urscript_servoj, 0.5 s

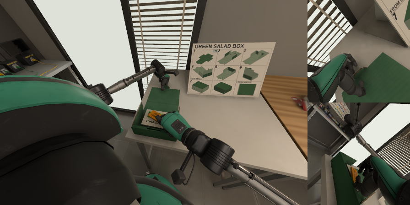R joints 54 26 -84 125 23 -34 20, 284 195 950, 23 51 -83, 5 84 54, 0, tips 18 36 106, 19 58 107, 6 43 74, -10 40 66, -22 39 60. L joints 41 52 -33 82 43 -66 33, 583 405 865, -8 -2 -100, -95 -29 8, 31, tips 16 -15 108, 16 -79 109, 7 -43 74, -10 -40 66, -21 -39 60. Torso joints 278. Base. Head 41 42. Camera 101 55 1334, 49 49 -72, 66 -75 -6
servoj([0.9429, 0.4506, -1.4622, 2.1799, 0.4042, -0.5944, 0.3572]) # right
rq_move(254) # right
set_thumb([0.018, 0.036, 0.106]) # right
set_index([0.019, 0.058, 0.107]) # right
set_middle([0.006, 0.043, 0.074]) # right
set_ring([-0.010, 0.040, 0.066]) # right
set_little([-0.022, 0.039, 0.060]) # right
servoj([0.7222, 0.9137, -0.5826, 1.4318, 0.7442, -1.1590, 0.5695]) # left
rq_move(173) # left
set_thumb([0.016, -0.015, 0.108]) # left
set_index([0.016, -0.079, 0.109]) # left
set_middle([0.007, -0.043, 0.074]) # left
set_ring([-0.010, -0.040, 0.066]) # left
set_little([-0.021, -0.039, 0.060]) # left
set_torso([0.278])
set_base([0.000, 0.000, 0.0000])
set_head([0.7220, 0.7405])

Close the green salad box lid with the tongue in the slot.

servoj([0.9331, 0.4491, -1.4666, 2.1674, 0.3962, -0.5830, 0.3524]) # right
set_index([0.018, 0.059, 0.108]) # right
set_ring([-0.010, 0.041, 0.066]) # right
set_little([-0.021, 0.039, 0.060]) # right
servoj([0.7230, 0.9126, -0.5828, 1.4293, 0.7447, -1.1582, 0.5680]) # left
rq_move(171) # left
set_ring([-0.010, -0.040, 0.065]) # left
set_little([-0.021, -0.039, 0.059]) # left
set_base([0.000, 0.000, 0.0001])
